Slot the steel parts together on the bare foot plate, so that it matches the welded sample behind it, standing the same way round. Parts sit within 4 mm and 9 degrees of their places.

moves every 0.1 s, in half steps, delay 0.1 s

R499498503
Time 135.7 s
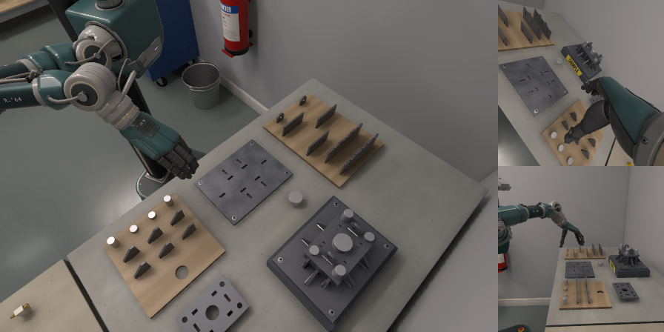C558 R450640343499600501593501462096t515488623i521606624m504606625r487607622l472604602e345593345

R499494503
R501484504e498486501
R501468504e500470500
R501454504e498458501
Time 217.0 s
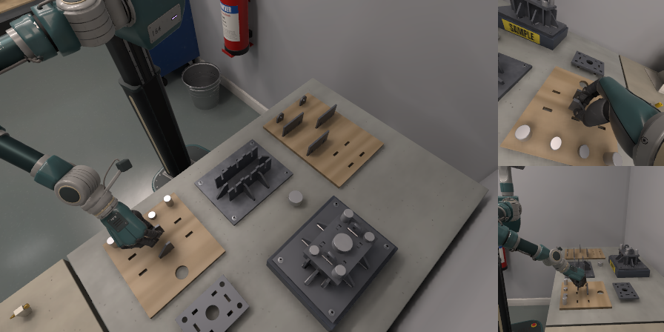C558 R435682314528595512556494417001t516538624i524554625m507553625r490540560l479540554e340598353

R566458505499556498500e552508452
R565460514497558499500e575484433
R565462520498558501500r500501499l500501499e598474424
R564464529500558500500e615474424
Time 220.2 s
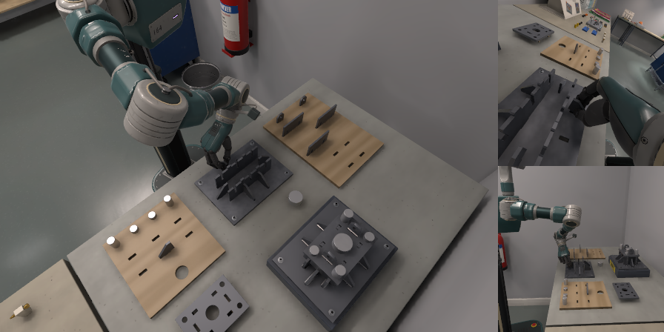C558 R474686368513595473427491433001t516538624i524554625m507553625r489542556l478542551e452600342

hold
R502500499502498499500
R504502494503494501500
R504502494503494503500
R503502497
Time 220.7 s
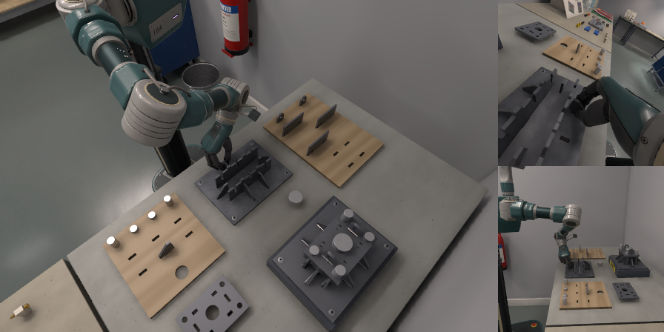C558 R474687367513596475429492431001t516538624i524554625m507553625r489542556l478542551e452599342

R501502497
R499504498500498500500
R498504501
R497504503
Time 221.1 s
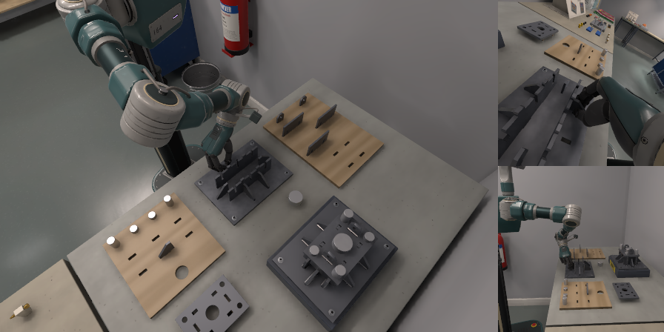C558 R475688366513596476429492430001t516538624i524554625m507553625r489542556l478542551e451599341

R497504503
R499506503
R501508502
R499510503
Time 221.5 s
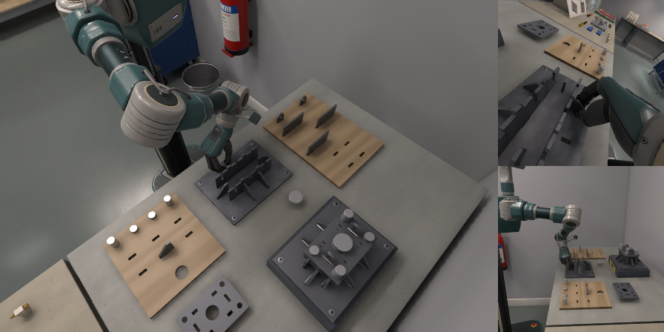C558 R474689366513596476429492430001t516538624i524554625m507553625r489542556l478542551e451600342

R499508503
hold
hold
R499498503t500516494i498491496m499491495
Rt500506498i499497499m499496498
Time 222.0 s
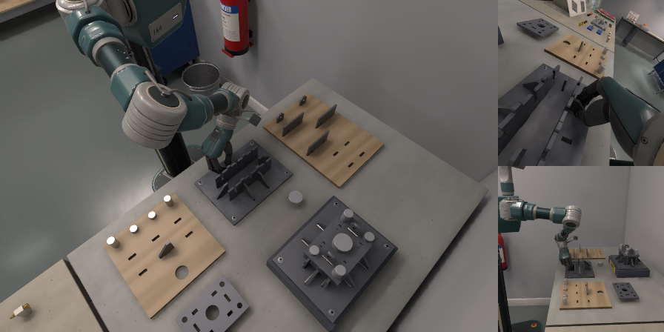C558 R474690366513596476429492430000t516538624i524554625m507553625r489542556l478542551e452601342

R499496503t500499500i500501500m500501500
R499494503t500499500i500502500m500501500
R499484503t500499500i500502500m500502500
R501470502t500499500i500502500m500502500
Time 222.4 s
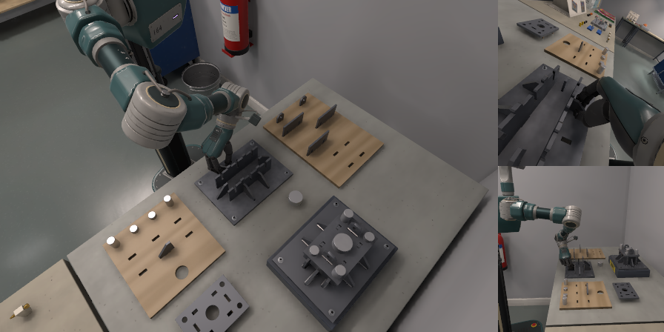C558 R474690366513596476429492430005t515535624i524556625m507555625r489542556l478542551e451600342

R499444498t500495500i500505500m500506500r500500501l500500501
R497422486500498500500t500490500i500510500m500511500r500500503l501498504
R490416457500492500500t500493500r500499503l500499503
R483426427500484500500r500498506l501498505
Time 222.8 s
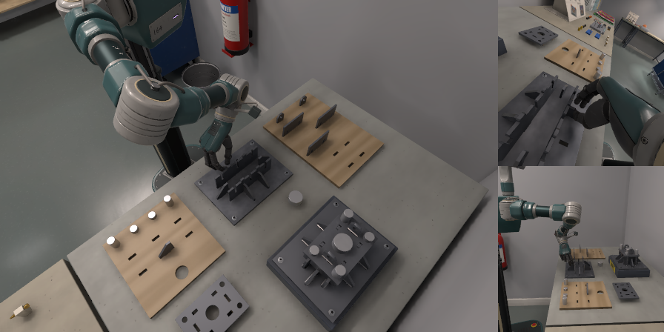C558 R474678364513596476430492429020t515529624i524563625m507563625r490542558l478540553e446591337

R474446403498476501500l500500503
R468462394497470499500r500500504l500500503
R465480398497464499500r500500502l500500502
R465490407497460499500r500500502e347510468
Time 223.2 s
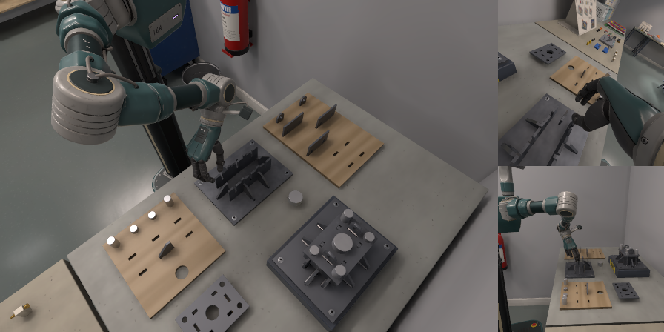C558 R469668344518596479444492418025t515527624i524566625m507567625r490541564l478540557e422581329

R464496417497458499500l501500501e333538478
R462500427497458499500r500500502l501500501e333548493
R463502437497458499500e343542508
R466508444497458499500e352546522
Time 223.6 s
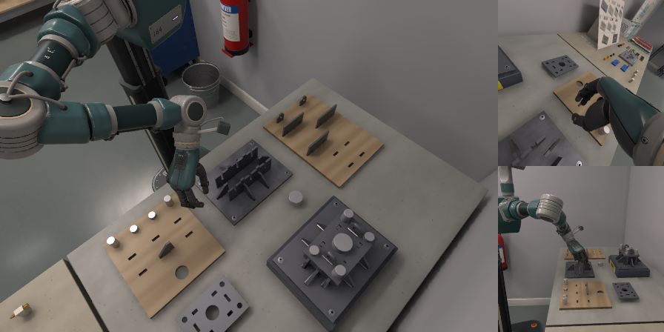C558 R462667328523596485470493405025t515527624i524567625m507567625r490540566l479540559e390589327

R466508449497458499500e362542535
R464508451497458499500e372532546
R465508458497458499500
R466510462499460498500
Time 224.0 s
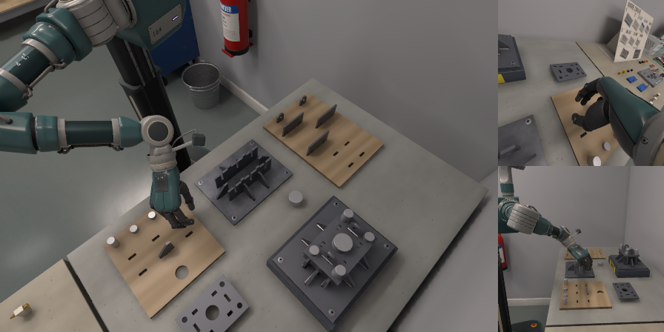C558 R456669320527596491495493400025t515527624i524567625m507567625r490540566l479540559e370594332

R468512465499460498500e415514547
R468512467500458500500
R468516472500458500500
R469514473501458497500
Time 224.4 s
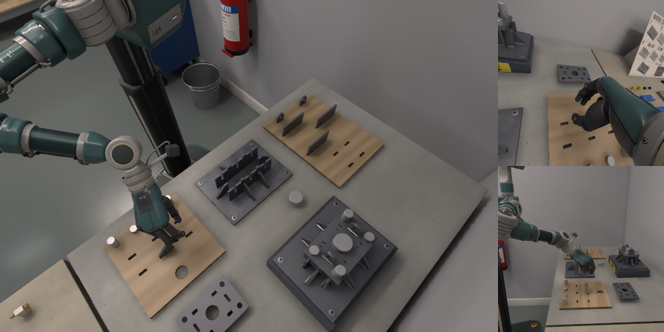C558 R449672312528596501527493404025t515527624i524567625m507567625r490540566l479540559e350597344

R469516475501458497500
R468516478500458500500
R471518479500460500500
R474518482500462500500
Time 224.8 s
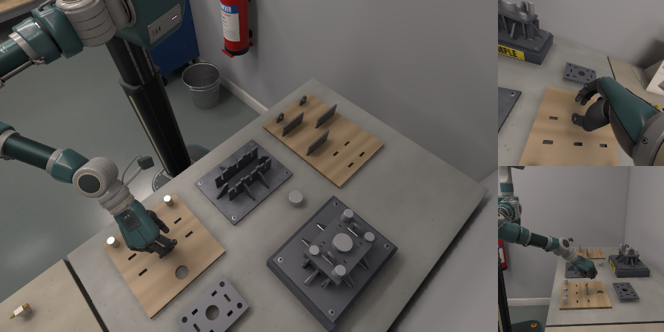C558 R443675307528596509550493414025t515527624i524567625m507567625r490540566l479540559e346596347

R480516486499472498500
R488514492499482498500
hold
R501504502
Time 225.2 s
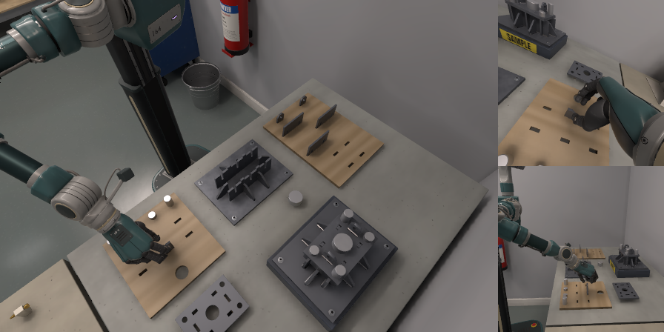C558 R439679304527595515567493426025t515527624i524567625m507567625r490540566l479540559e347592347

hold
hold
R500500506
hold
hold
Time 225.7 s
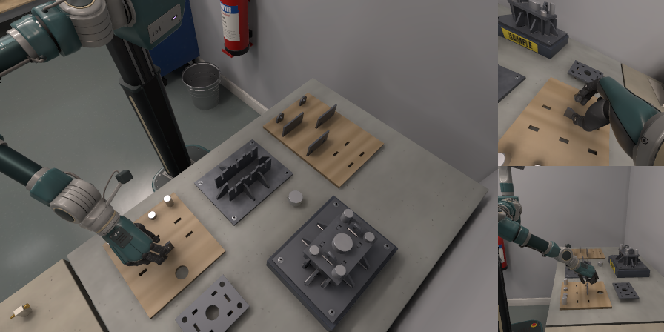C558 R439679304526595515567493426025t515527624i524567625m507567625r490540566l479540559e347592346

hold
hold
hold
R502500506
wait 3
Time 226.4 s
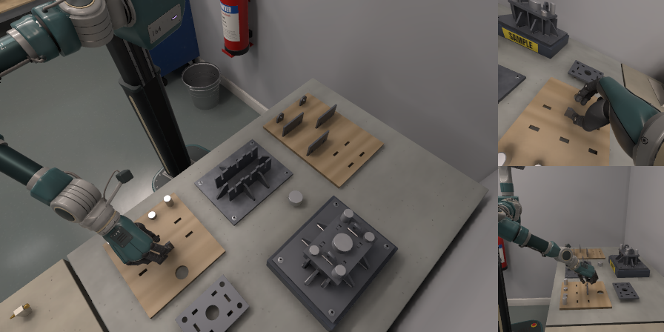C558 R439679304526595515567493426025t515527624i524567625m507567625r490540566l479540559e347592346

R501510504t500504500i500496500m500495500
R501524504501500502500
R501538504t500504500i500496500m500495500
R501546504t500503500i500496500m500495500
R502542506t499503500i500496500m500495500
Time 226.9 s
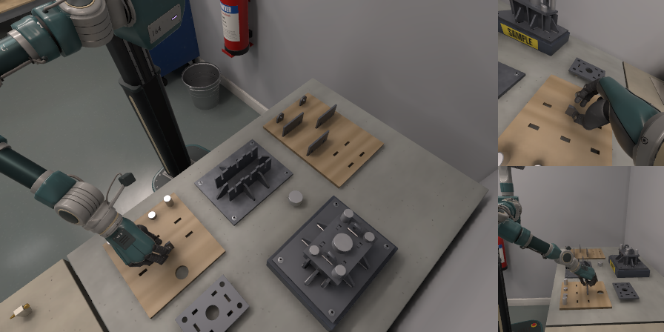C558 R439685304526595515567494426016t516531624i524562625m507561625r490540566l479540559e350593344

R501530504t499503500i500495500m500495500
R501514504t500504500i500495500m500495500
R500506504t500504500i499495500m500495500
Rt500504500i499495500m500495500
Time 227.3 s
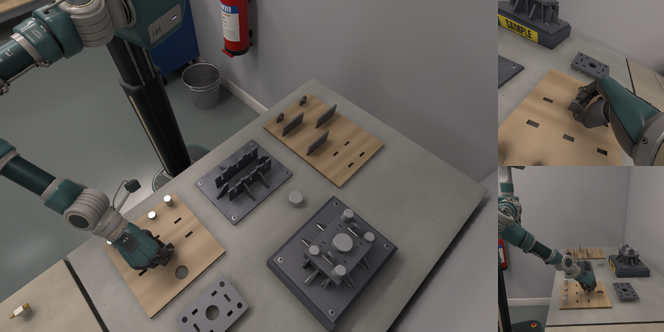C558 R439690304526595515567494426006t515535624i524556625m507555626r490540566l479540559e352595343

Rt500499500i500495500m500499499
R500500504t501507497i499497498m499496497r500500499
R500498504t502517494i498494497m499492496r500500497l500500498
R500490504t503524491i498492496m499489495
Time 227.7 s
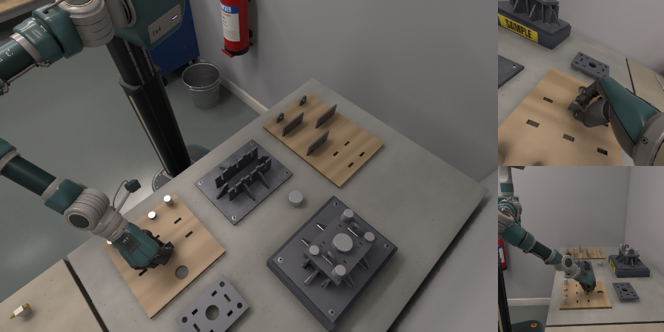C558 R439690304525595515567494426002t515536624i524553625m506553625r490540566l479540559e352595343

R502480506i498491496r500500497l501500497
R510470509500504500500t502521492i498490496m498488494r500500497
R519464516500512500500l501501498
R537458529500524500500r500500497l500500498
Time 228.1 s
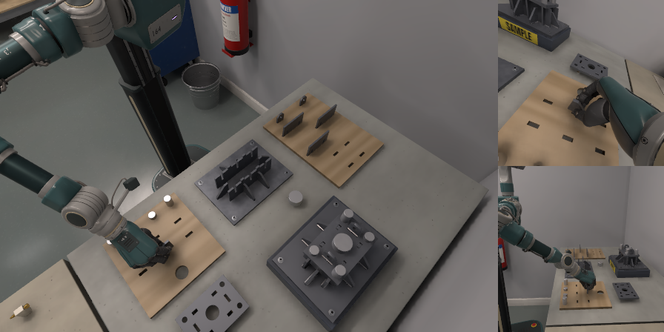C558 R440686305526595515566494425001t515537624i524553625m506553626r490540562l479540556e350594344

R554454540500532500500
R560452546499538498500m500489494r500501497l500500498
R559456548499540498500
R556460552499542498500r500501497l500501498
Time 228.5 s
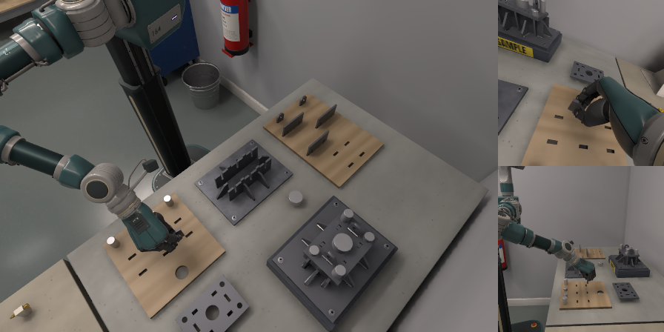C558 R450677312529595509547494412000t515537624i524553625m507553626r490541559l478540553e352596342

R554464557500542500500
R549468563500540500500
R546470566500540500500r500501499l500501499
R543474569500540500500
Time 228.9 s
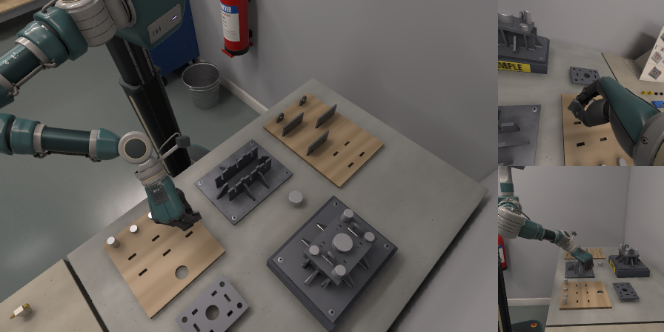C558 R461670322530595500521493402000t515537624i524553625m508552625r490541557l478541552e367595334

R540476572501540502500
R536480578501540502500e634490464
R533482582501540502500e643490476
R530484585501540502500e649490486
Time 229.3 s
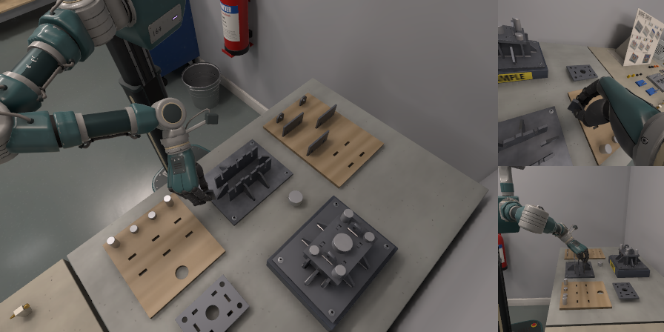C558 R468665336529595491493492401000t515537624i524553625m508552625r490542556l478542551e393594326

R527490588503540501500e647498500
R525494589503542501500
R524500591501542502500
R521506595501540504500
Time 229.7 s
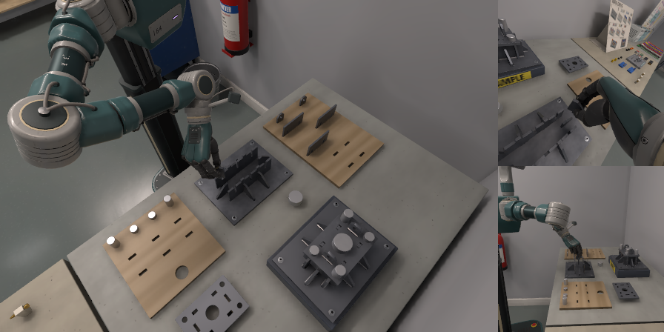C558 R474663352525595483465492407000t515537624i524553625m508552625r490542556l478542551e423595328

R520514597501540504500
R519526595503540501500
R520538593501540502500
R522564580503536503500
